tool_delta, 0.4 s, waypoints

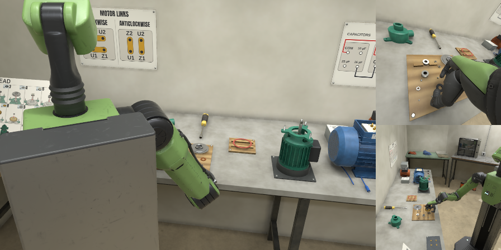R -71 726 1147, -17 97 17, 71 0 70, 21, tips 17 22 107, 17 72 107, 6 44 74, -10 40 66. Base. Camera 767, 1 46 89, 100 -2 0

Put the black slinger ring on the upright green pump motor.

R473516530503477483500t500500500i500500500m500500500r500500500 B500500500
